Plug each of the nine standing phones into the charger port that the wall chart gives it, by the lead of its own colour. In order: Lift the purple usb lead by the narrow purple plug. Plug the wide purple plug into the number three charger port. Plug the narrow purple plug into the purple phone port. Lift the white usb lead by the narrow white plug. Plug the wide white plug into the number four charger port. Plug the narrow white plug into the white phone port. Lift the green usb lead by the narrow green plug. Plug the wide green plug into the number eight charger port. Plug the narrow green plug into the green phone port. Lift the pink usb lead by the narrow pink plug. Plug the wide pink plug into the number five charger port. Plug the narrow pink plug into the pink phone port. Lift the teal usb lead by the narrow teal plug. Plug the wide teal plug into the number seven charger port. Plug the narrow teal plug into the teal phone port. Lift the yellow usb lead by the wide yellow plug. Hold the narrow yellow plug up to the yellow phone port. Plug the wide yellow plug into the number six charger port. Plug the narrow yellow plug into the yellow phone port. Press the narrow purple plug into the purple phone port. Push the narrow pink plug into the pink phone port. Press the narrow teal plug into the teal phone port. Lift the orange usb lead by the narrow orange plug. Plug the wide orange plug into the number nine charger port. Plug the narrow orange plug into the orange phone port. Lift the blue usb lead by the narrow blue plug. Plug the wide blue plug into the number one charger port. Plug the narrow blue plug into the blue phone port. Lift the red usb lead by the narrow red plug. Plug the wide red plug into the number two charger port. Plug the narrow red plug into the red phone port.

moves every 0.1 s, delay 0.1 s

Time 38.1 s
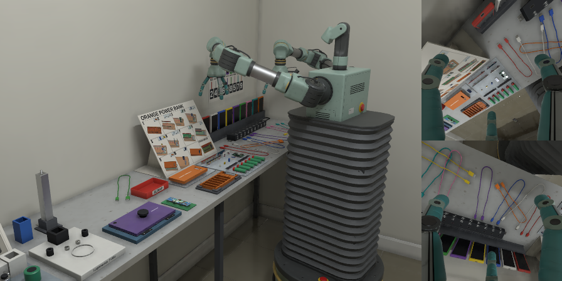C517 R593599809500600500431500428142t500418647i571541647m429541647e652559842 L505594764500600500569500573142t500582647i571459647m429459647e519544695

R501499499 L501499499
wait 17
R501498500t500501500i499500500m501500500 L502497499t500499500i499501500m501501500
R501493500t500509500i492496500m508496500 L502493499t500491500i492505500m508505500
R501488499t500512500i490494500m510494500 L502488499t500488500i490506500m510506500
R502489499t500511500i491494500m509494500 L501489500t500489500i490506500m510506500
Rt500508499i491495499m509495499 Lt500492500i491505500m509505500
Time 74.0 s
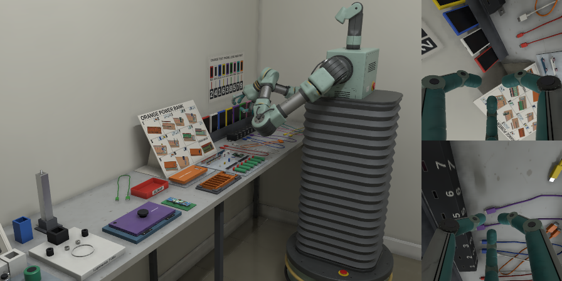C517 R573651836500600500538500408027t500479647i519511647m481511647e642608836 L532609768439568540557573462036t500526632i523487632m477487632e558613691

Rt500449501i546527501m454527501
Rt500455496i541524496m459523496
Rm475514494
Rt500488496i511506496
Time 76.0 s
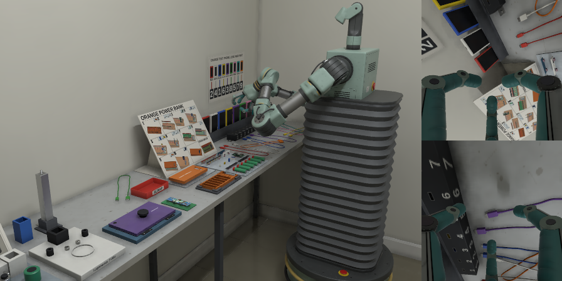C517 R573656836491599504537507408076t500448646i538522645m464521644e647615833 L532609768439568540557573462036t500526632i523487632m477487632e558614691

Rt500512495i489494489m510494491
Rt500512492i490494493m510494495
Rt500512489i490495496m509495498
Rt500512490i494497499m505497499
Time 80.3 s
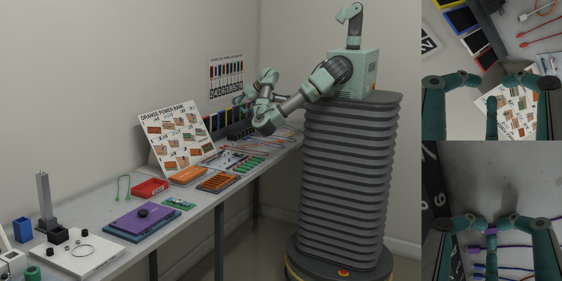C517 R573668837500600500548500412016t500485633i514508633m486508633e643616829 L532609768439568540557573462036t500526632i523487632m477487632e558614691

R501500500t500505497i492495495m508495495
Rt500509494i487493491m514492491
Rt500510494i486492490m515492490
hold
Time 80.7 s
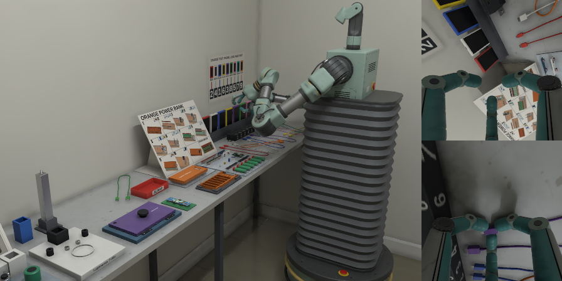C517 R573669837500600500548500412013t500486632i512506632m486508632e643616829 L532609768439568540557573462036t500526632i523487632m477487632e558614691

hold
hold
R501495499
R501489499
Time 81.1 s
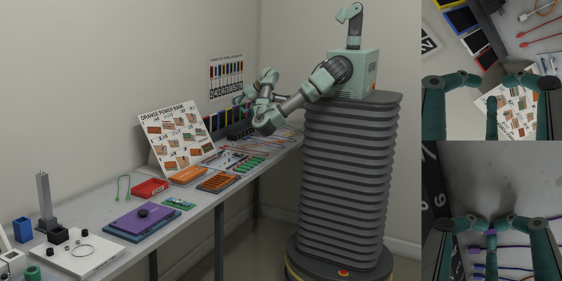C517 R573668837500600500548500412013t500486632i512505631m485508633e643616829 L532609768439568540557573462036t500526632i523487632m477487632e558614691

R501478499501500501500
R501466499502500503500t500508495i490496494m515493491 L502498500
R500454498505500507500t500506496i491497495m513494492e504493511 L503498500
R499444496507500512500e507492513 L504498501
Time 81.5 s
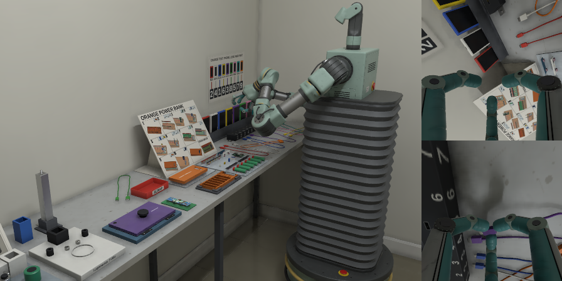C517 R573659836496600503548504412012t500487632i511504631m485508633e644614832 L532609768439568540557573462036t500526632i523487632m477487632e558614692

R498436495510501516500t500507495m513493491e508490515 L504498502
R497430494512501519500t500508495i489496493m515492491e507487517 L505498502
R496426493514501522500t500509494i488495492m516492489e504486516 L505499502
R495424492515500525500i487495491m517491488e502487513 L506499503
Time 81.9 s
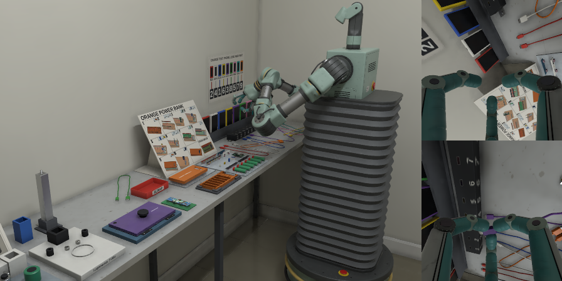C517 R571635835474595517543527414012t500487632i511504631m485508634e647610838 L533609769439568540557573462036t500526632i523487632m477487632e558614693

R495423492517500527500t500510493m517491488e499488510 L505498503
R495422492518500528500e495490505 L506498503
R495423492518501528500e492491502 L506498503
R494423492518501529500e489492499 L507498504
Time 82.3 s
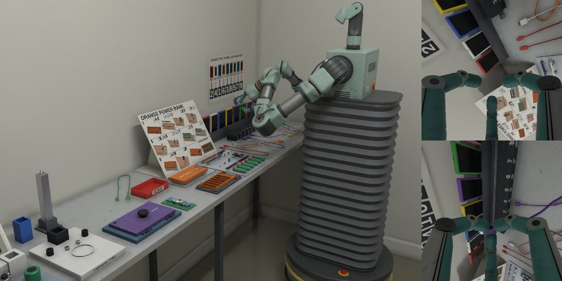C517 R568608833446576536529557423012t500487632i511505631m485508634e647606841 L535609770439568540557573462036t500526632i523487632m477487632e558614695

R493424492519501531500e490492499 L507498505
R493424492520500533500e493491502 L508499505
R493424493521500534500e496485508 L508498505
R493424493521500534500 L509498505
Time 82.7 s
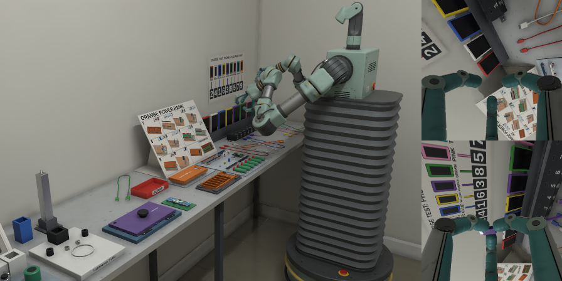C517 R564581831423540550502580440012t500487632i511505631m485508634e644602842 L537609772439568540557573462036t500526632i523487632m477487632e559615697

R492423493520500533500 L511498507
R492424492518500529500 L513498509
R492427491514499521500 L516498512e502499516
R493431490509500514500 L518498514e497493515
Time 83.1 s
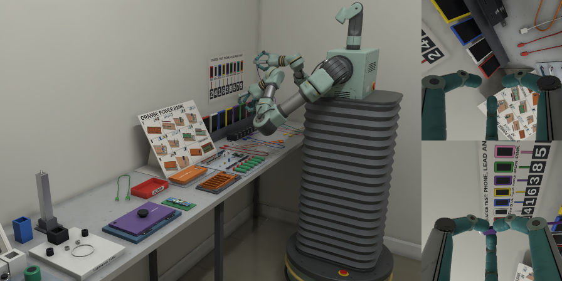C517 R561553829417500555472587458012t500487632i511505631m485508634e640593845 L541609775439568540557573463036t500526632i523487632m477487632e561615702

R495439489t500507496i491497495m513493492 L519499514e492487513
R496446489502500503500 L519498513e489483512
R497451488 L520498514e488480513
R498453487t500507495i491496494 L521497515e488478515
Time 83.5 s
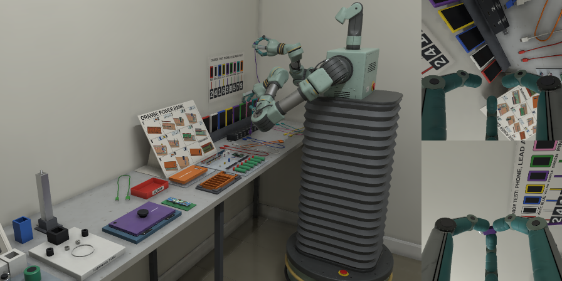C517 R558534826417493555467586462012t500487633i511505632m485508634e630582842 L547609780438568540556574463036t500526632i523487632m477487632e558610707

R498454485 L522498516e488475518
R499455484 L523498516e488473520
R499455483 L525498517e488470522
R500455482 L526497518e490468525
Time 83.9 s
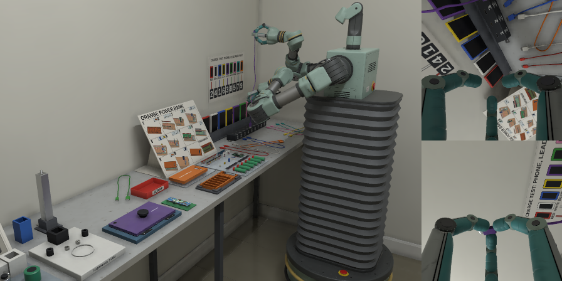C517 R557518821417493555467586462012t500487633i511505632m485508634e620571835 L554609786438568540556574463036t500526632i523487632m477487632e553600713

R500455481 L527497519e493466528
R500456480 L528498520e497466531
R501457479 L529498521e499464533
R502459479 L529498521e502462534
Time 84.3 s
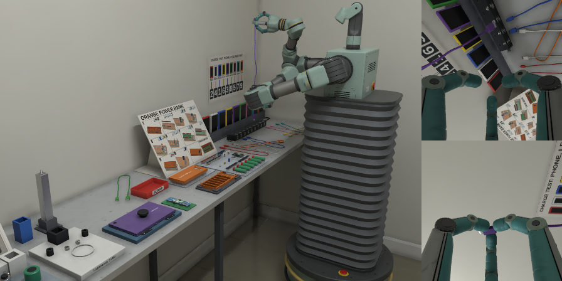C517 R557503815417493555467586462012t500487633i511505632m485508634e611560826 L563609794438568540556574463036t500526632i523487632m477487632e551587724

R502465481 L525498518e503466529
R502473484 L519498514e504474522
R502484490 L512498508e503487512
R502492495500500501500 L506498503
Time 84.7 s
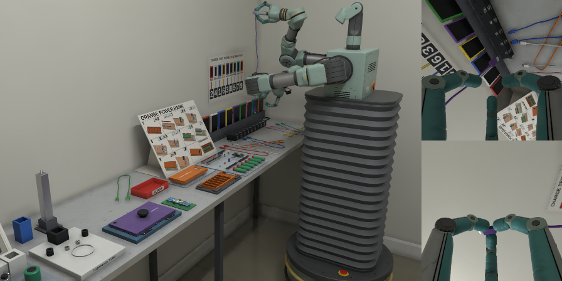C517 R557493809417493555467586462012t500487633i511505632m485508634e607551819 L570609799438568540556574463036t500526632i523487632m477487632e552575733

hold
hold
hold
hold
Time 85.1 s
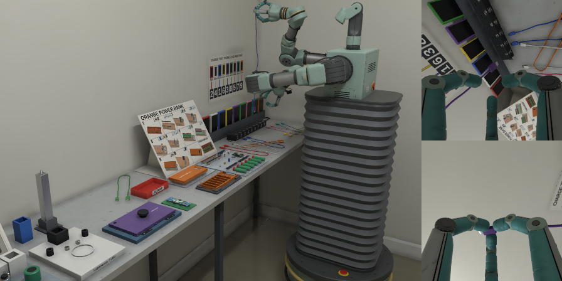C517 R557493809417492555467586462012t500487633i511505632m485508634e607551819 L571609799439568540557573462036t500526632i523487632m477487632e552575734

hold
L502498499
R503498499
L502498499
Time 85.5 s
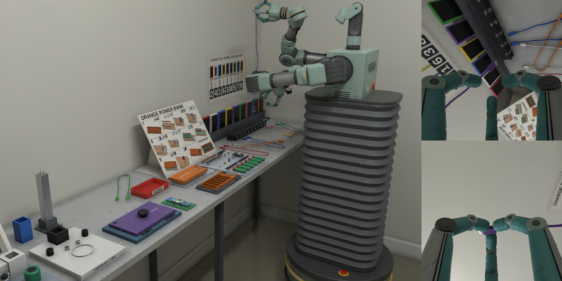C517 R557492809417492555467586462012t500487633i511505632m485508634e607551819 L571609799439568540557573462036t500526632i523487632m477487632e552575734

hold
hold
hold
hold
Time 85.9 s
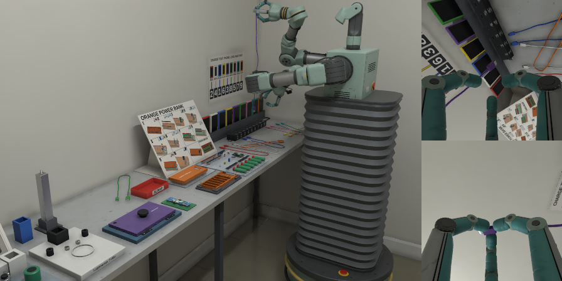C517 R557492809417492555467586462012t500487633i511505632m485508634e607551819 L571609799439568540557573462036t500526632i523487632m477487632e552574734

hold
L496507503501504501500e500522489
L489515508501508502500
L483522510501510503500
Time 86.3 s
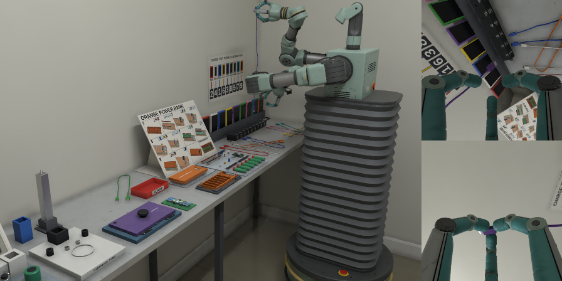C517 R557492809417492555467586462012t500487633i511505632m485508634e607551819 L569611801440567543555574461036t500526632i523487632m477487632e552580731

L481523511502511504500
L481523511502511505500
R502499499 L483521511502511505500
L489513508502508503500
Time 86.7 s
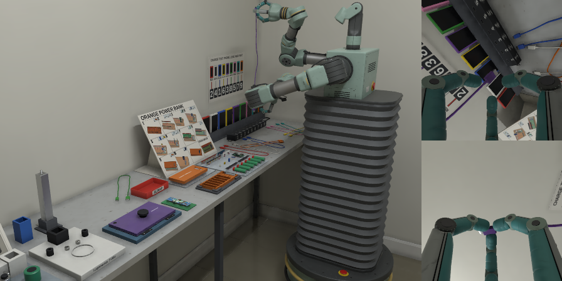C517 R557492809417492555467586462012t500487633i511505632m485508634e607551819 L562620805443564551546577456036t500526632i523487632m477487632e552590722

L496506504
L500500501501502501500
hold
hold
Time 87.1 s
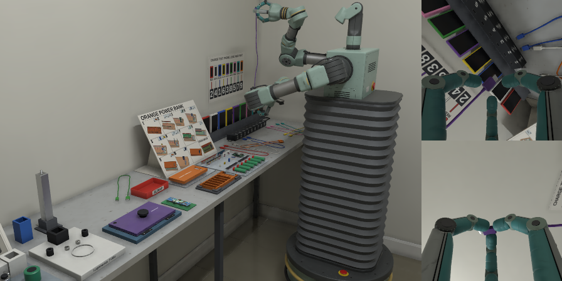C517 R557492809417492555467586462012t500487633i511505632m485508634e607551819 L561622807444562554543578455036t500526632i523487632m477487632e551591720

L499500502499498497500
L497502505498496494500
L497501505
L499500503499498497500
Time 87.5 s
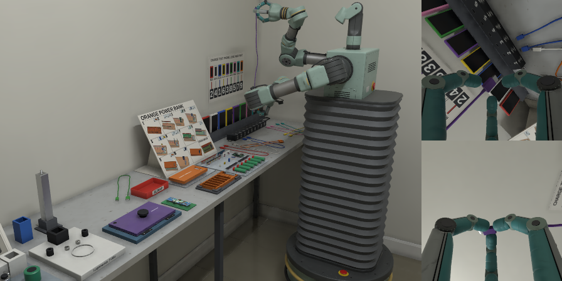C517 R557492809417492555467586462012t500487633i511505632m485508634e607551819 L560623808445566552548575455036t500526632i523487632m477487632e551590721

hold
hold
hold
L500499501500498500500t500498499i498501499m502501499
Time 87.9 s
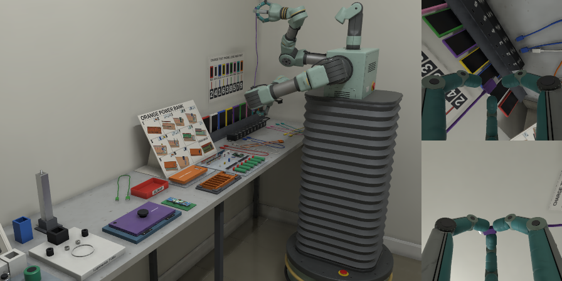C517 R557492809417492555467586462012t500487633i511505632m485508634e607551819 L560623808445566551549575455036t500526632i523487632m477487632e551590722

L499499503499496501500t500494497i493504496m507504496
L500499503499496501500t500495500i496502500m504502500
L501498502i497502501m503501501
Lt500498502i498501502m502501502
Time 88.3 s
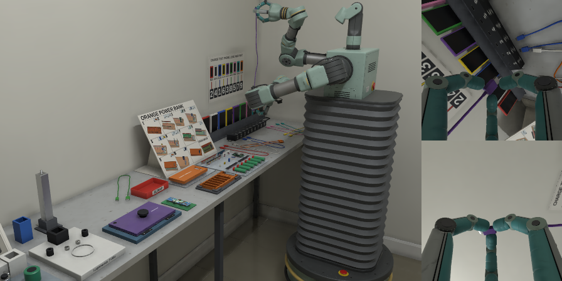C517 R557493809417492555467586462012t500487633i511505632m485508634e607551819 L559623809443566549550575456026t500521632i518490632m482490632e552590724

Lt500498501
Lt500495497i491505495m509505495
Lt500499500i499500500m501501500
Lt500495497i493504496m507504496
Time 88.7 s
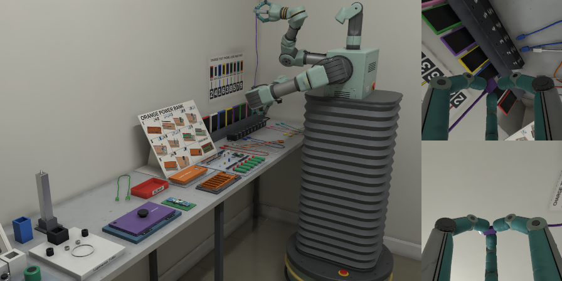C517 R557492809417492555467586462012t500487633i511505632m485508634e607551819 L559623809443566548550575456018t500517631i515492631m485492631e552590724

Lt500501502i501498502m499498502
hold
Lt500503502i502497502m498497502
hold
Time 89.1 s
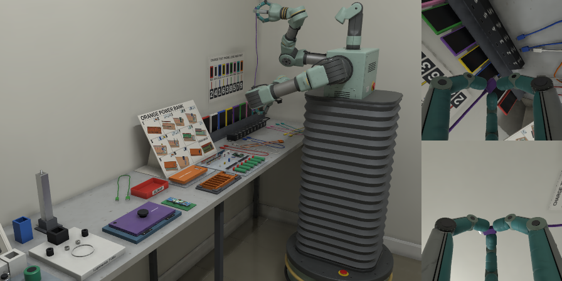C517 R557492809417492555467586462012t500487633i511505632m485508634e607551819 L559623809443566548550575456020t500518633i516491633m484491633e552590724

hold
Li500500499m500501500
Lm500501500
L500499500
